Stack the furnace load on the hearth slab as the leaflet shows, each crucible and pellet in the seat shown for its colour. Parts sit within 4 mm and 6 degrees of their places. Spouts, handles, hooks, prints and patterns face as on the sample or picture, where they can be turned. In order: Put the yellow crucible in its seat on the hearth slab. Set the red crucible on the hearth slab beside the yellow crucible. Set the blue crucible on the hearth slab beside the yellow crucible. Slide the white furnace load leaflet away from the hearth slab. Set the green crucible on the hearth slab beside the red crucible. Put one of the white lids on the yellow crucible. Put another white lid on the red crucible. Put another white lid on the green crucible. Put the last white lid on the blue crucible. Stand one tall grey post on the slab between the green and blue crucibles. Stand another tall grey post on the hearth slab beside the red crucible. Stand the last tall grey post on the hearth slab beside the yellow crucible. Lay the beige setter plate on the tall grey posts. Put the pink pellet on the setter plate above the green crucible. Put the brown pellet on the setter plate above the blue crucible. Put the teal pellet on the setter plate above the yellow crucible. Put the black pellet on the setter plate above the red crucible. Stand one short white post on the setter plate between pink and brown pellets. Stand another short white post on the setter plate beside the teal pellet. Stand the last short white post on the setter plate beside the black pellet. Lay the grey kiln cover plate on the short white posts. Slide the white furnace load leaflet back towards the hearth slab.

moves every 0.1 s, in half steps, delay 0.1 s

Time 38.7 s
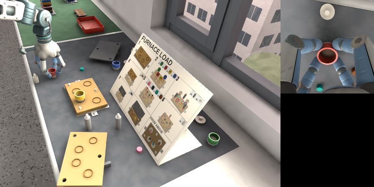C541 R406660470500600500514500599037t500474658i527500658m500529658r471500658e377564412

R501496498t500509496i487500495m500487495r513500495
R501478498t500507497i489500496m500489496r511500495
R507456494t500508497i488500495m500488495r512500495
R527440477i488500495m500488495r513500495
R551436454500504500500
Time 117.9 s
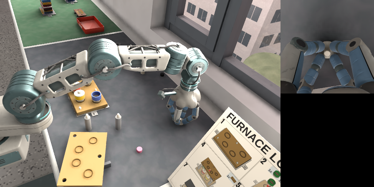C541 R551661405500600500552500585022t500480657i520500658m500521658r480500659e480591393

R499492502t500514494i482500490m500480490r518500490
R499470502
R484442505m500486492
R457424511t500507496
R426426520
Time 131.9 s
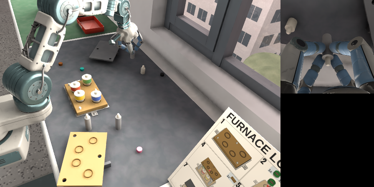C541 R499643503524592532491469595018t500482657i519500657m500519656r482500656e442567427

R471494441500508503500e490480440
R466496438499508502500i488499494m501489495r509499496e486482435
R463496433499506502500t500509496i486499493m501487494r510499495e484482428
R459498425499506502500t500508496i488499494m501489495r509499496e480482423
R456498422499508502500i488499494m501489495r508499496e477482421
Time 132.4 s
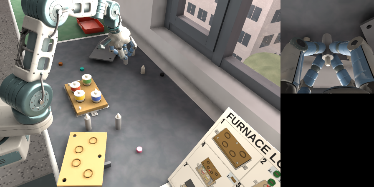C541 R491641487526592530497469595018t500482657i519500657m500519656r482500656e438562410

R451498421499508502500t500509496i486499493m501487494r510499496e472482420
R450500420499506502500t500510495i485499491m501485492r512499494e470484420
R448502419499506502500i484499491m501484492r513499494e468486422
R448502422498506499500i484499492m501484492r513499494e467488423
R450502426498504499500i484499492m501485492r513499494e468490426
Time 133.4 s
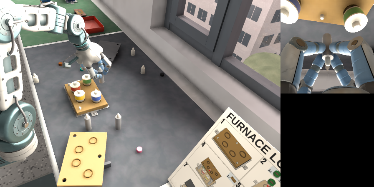C541 R466642447531591527508470595018t500482656i519500656m500519656r482500656e421554368

R477502471500502500500t500508497i487499494m501488495r509499496
R484500478500502500500t500508496i487499494m501488494r509499496
R491500488i487499494m501488494r509499496
hold
hold
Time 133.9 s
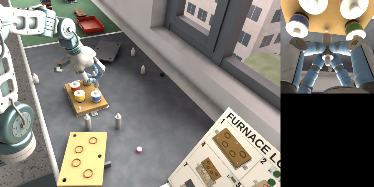C541 R462643442531591526509470595018t500482656i519500656m500519656r482500656e419553364

R500500500i487499493m501488494r509499496
Ri487499493m501488494r509499496
Ri487499493m501488494r509499496
R500504500498500503500i487499493m501488494r509499496
R500508500495500506500i487499493m501488494r509499496
R502510501494500508500i487499493m501488494r509499496
R502510501496500509500i487499493m501488494r509499496
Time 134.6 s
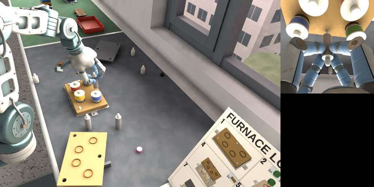C541 R462644442528593524510472596018t500482656i519500656m500519656r482500656e419554365

R502510501497500508500i487499493m501488494r509499496
R500512500i487499493m501488494r509499496
R500512500499500502500i487499493m501488494r509498496
R500512500i487498493m501488494r509498496
R501510498i487498493m501488494r509498496
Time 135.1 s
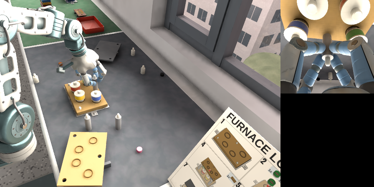C541 R462647442524595522511475596018t500482656i519500656m500519656r482500656e421554368

R501508498i487498493m501488494r509498496
R500504500i487498493m501488494r509498496
R500502500i487498493m501488494r509498496
Ri487498493m501488494r509498496
Ri487498493m501488494r509498496
Rt500506497i491499495m501491496r506499497
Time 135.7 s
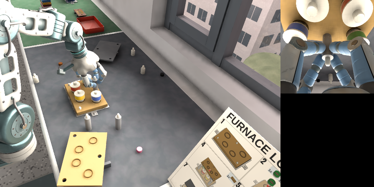C541 R462649442524595522511475596018t500482656i519500656m500519656r482500656e421554368

Rt500502499i497500499m500498499r502500499
Rt500499500i501500500m500501500r499500500
Rt500497500i503500500m500503500r497500500
Rt500494500i505500500m500505500r494500500
Rt500490500i509500500m500509500r491500500
Rt500493501i507500501m500507501r493500501
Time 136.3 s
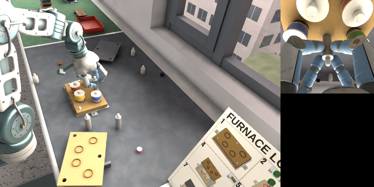C541 R462649442524595522511475596030t500475657i524500656m500524657r476500656e421554368

hold
R500496500r498500501
R500476500
R502456497
R514444478499500502500
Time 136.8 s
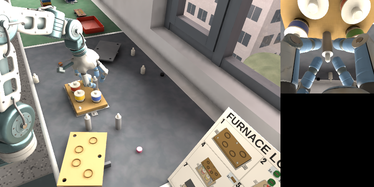C541 R462644441524595522511475596038t500471657i529500657m500529658r472500657e421554366

R528444456495500504500
R544462428491502508500
R557482410488502513500t500499500
R563494402484500518500
R564498400483502520500
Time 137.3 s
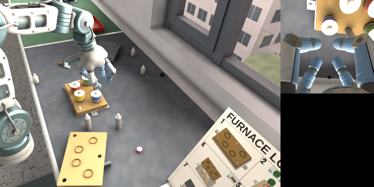C541 R474635422515598514513484598039t500471657i529500657m500529658r472500657e420553359

R563504402484502518500e531514498
R560508405484502518500
R553510412486502515500
R546514432490500510500
R531518451
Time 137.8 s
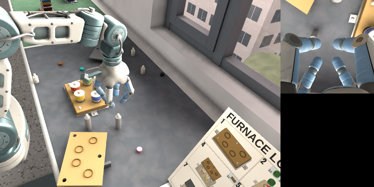C541 R487637400501600502516498599039t500471657i529500657m500529658r472500657e428556359

R518516466497500500500
R508510486
hold
hold
hold
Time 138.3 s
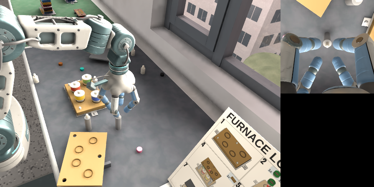C541 R491640394500600500515500599039t500471657i529500657m500529658r472500657e431557358

R500518500
R500538500
R498550499
R498550499
R498542499
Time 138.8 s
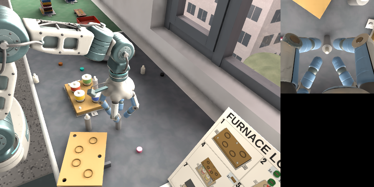C541 R491648394500600500515500599039t500471657i529500657m500529658r472500657e432558359

R500528500
R500514500
hold
hold
hold
Rt500512500i489500500m500488500r512500500
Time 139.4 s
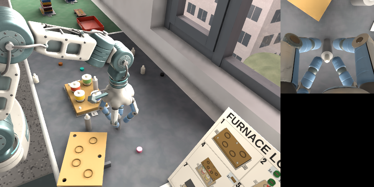C541 R491653394500600500515500599039t500471657i529500657m500529658r472500657e434559360

hold
Rt500512500i488500500m500489500r511500500
Rt500504499i494500498m500494498r506500498
Rt500506496i490500495m500489494r511500494
Rt500507495i488500494m500487493r513500493
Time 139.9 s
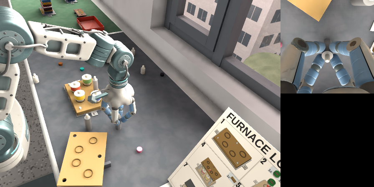C541 R491653394500600500515500599019t500481658i519500658m500519658r481500658e434559360

R497490500i489500494r512500494
R494468505
R476452519
R446448540
R421452556t500508496i487500494m500486493r513500493
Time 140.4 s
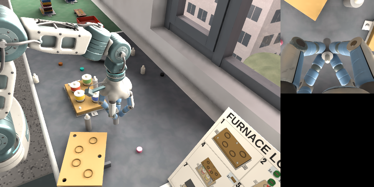C541 R485645398500600500515500599017t500482657i518500657m500518657r482500657e428556359

R411458566t500509496i486500493m500484492r515500492
R409462569t500510495i484500492m500483491r517500491
R408464574
R413464580
R419466586
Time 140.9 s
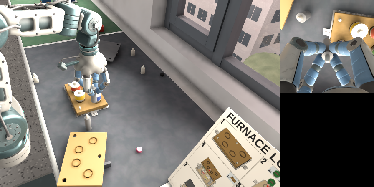C541 R464635415501600500515500599017t500482656i518500657m500518657r482500657e420554359

R425470591
R429474596
R427488595
R420506588
R424528573
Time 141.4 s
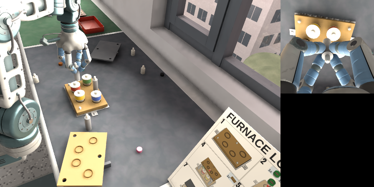C541 R441630441500600500516500599017t500482656i518500657m500518657r482500657e422554372

R438548554e497514548
R462558531
R482552511
R495534504
R500516500
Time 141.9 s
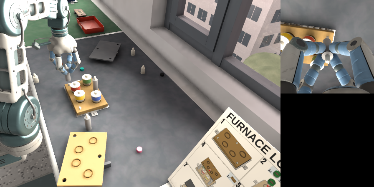C541 R432641449500600500515500599017t500482656i518500657m500518657r482500657e422556381

hold
hold
hold
R500502500
R500506500
R500510500503502500500
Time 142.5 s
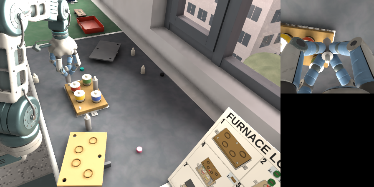C541 R432643449500600500515500599017t500482656i518500657m500518657r482500657e422556381

R500512500
R501512498503500500500
R501510498
R501510498502500501500
R500510500
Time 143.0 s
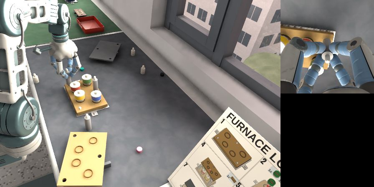C541 R432646449500600502516498599017t500482656i518500657m500518657r482500657e422556381

R500512500
R500512500
Rt500509496i484499491m500482490
R500502500
hold
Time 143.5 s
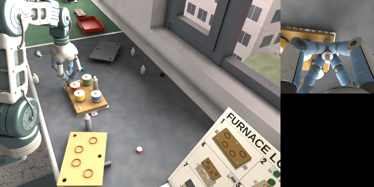C541 R432648449500600502516498599017t500482656i518500657m500518657r482500657e422557381

Rt500507497i487499493m499485492r514499492
Rt500505498i490499495m499489494r511499494
Rt500503499i495500498m500494498r505500498
Rt500500499i500500499m500501500r500500501
Rt500498500i502500500m500502500r498500500
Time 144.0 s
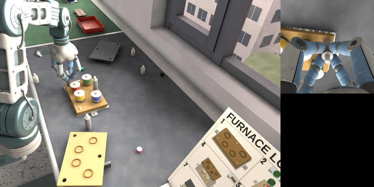C541 R432648449500600503516498599017t500482657i518500657m500518657r482500657e422557381

Rt500496500i504500500m500504500r496500500
Rt500491500i509500500m500510499r490500499
Ri509500501m500509500r490500500
Rt500494500i506500500r493500500
Rt500498501
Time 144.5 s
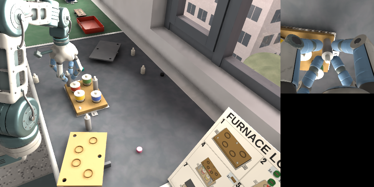C541 R432648449500600502516498599034t500473657i526500657m500526657r474500657e422557381

R500484500i501500500
R500460500
R510444483
R526442452
R542456419
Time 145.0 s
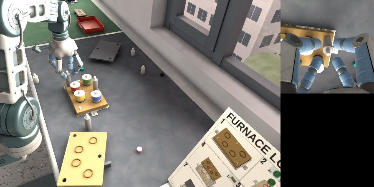C541 R433640447500600503516497599039t500471658i529500657m500529657r471500657e421555374

R555478396498498499500
R561492388
R562498386497498500500
R563500385
R563504385496498499500
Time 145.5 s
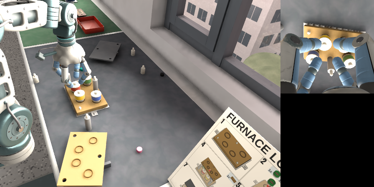C541 R448635419500600502514498599039t500471658i529500657m500529657r471500657e415553353

R558508391496498499500
R553510402
R542516424
R528522449
R515518474
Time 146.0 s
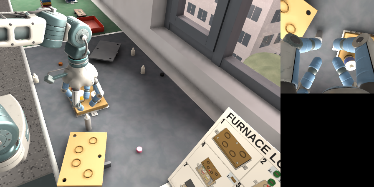C541 R462638394499600501513499599039t500471658i529500657m500529657r471500657e410553347

hold
R501500498498500499500
hold
hold
R499512502
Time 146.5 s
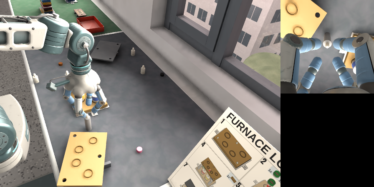C541 R463640391500600500513500599039t500471658i529500657m500529657r471500657e410553347

R499530502
R500544500
R500550500
R500546500
R500534500
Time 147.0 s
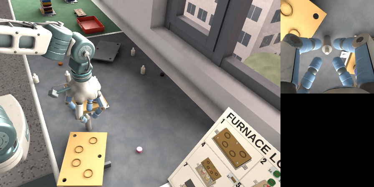C541 R463648391500600500513500599039t500471658i529500657m500529657r471500657e413553349

R500520500
hold
hold
Rt500501500m500499500
Rt500512500i489500500m500488500r511500500
Rt500512500
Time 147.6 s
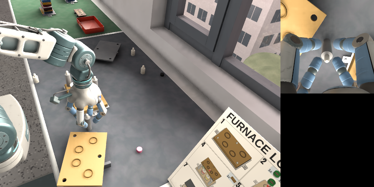C541 R463653392500600500513500599038t500472658i529500657m500529657r471500657e415553350

Rt500508500i488500500m500489500r512500500
Rt500504500i495500500r505500500
Rt500502499i499500500m500498499r501500500
Rt500507496i493500496m500491495r507500496
Rt500511494i487500492m500485491r514500492
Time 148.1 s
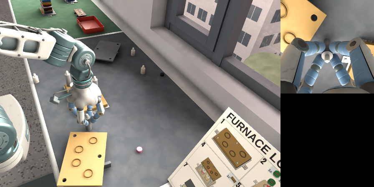C541 R463653391500600500513500599019t500481658i519500658m500519658r480500658e415553350

Rt500513494i484500491m500481490r517500491
R500486500t500512494r517500491
R499464502
R488446523500512500500
R470440555500532500500
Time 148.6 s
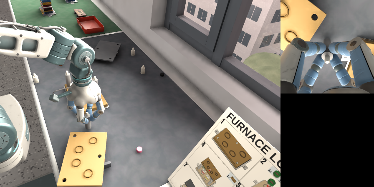C541 R462648392500600500514500599016t500483657i517500656m500518657r482500657e412553349

R458456576500542500500
R457482582499542502500
R463502570499532502500
R473512550500518500500
R483510527
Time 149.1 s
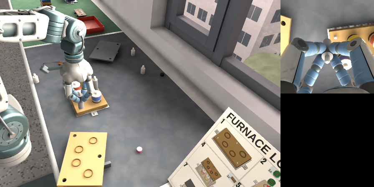C541 R453641409500600499543501590016t500483657i517500656m500518657r482500657e415553353

R493504510
R499500502502500501500
hold
hold
R500504500
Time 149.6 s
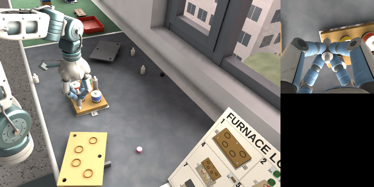C541 R451642413500600500546500589016t500483657i517500656m500518657r482500657e416553354

R500508500
R500510500
R500510500
R500510500
R500512500
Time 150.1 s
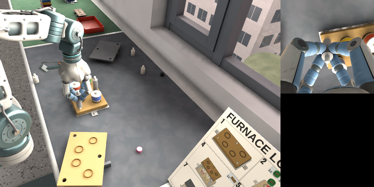C541 R451644413500600500546500589016t500483657i517500656m500518657r482500657e416553355

R500512500
R500512500
R500510500
R500510500
hold
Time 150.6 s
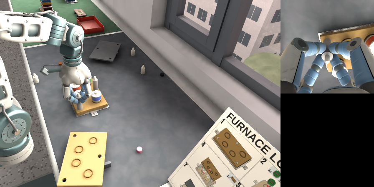C541 R451648413500600500546500589016t500483657i517500656m500518657r482500657e417553356

hold
R500500500
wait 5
Rt500506497i492500496m500490495r510500495
Rt500501500i499500500m500499500r501500500
Rt500498500i502500500m500502500r498500500
Rt500496500i504500500m500504500r496500500
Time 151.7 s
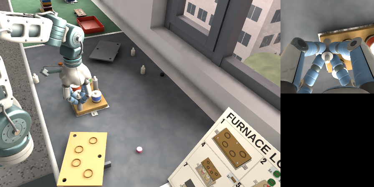C541 R451648413500600500546500589018t500482657i518500657m500519658r481500657e417553356

Rt500492500i507500500m500507500r493500500
Rt500492500i508500500m500507500r493500500
Rt500495500i505500500m500504500r496500500
hold
R500492500i500500501
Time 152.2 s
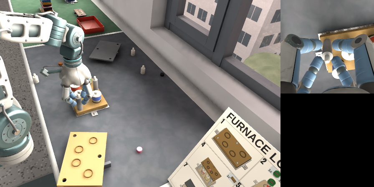C541 R451648413500600500546500589034t500473657i526500657m500526658r474500657e417553356

R500474500
R500454500
R500438500
R500444500
R500470500
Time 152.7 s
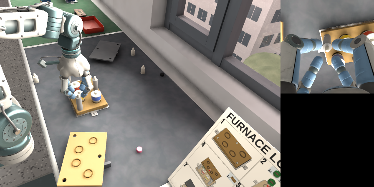C541 R451638413500600500546499589034t500473657i526500658m500526658r474500657e415553353

hold
R502500501
hold
R501498496t500489500i511500500m500511500r489500500
R504494485t500478500i523500500m500523500r477500500
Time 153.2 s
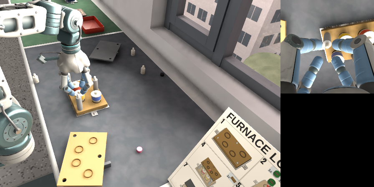C541 R451636413500600500546500589035t500473657i526500658m500527658r474500657e415553353

R506492475500502500500t500469500i533500500m500533500r467500500
R508490469t500464500i538500499m500538500r462500500
R510492463500504500500t500465500i539500499m500539499r461500500
R513494452t500467499i536500498m500536498r464500499
R514496444500506500500t500462489i540500489m500540489r460500489
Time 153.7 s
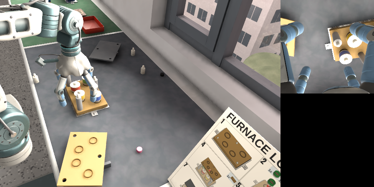C541 R454633403500600500548500588142t500419658i580500658m500580658r420500659e411553347

R517496440500508500500t500465485i536500485m500536485r464500485
R518496439500510500500r475500486
R518498436497510500500
R516500435497510500500
R518502436500510500500
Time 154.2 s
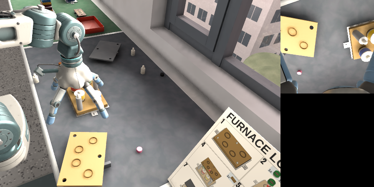C541 R458633388500600500555500584160t500384644i615500644m500615644r385500644e405553342

R518504436500510500500
R518506436498510499500
R516510438498510499500
R517516440500510500500
R516522442500510500500
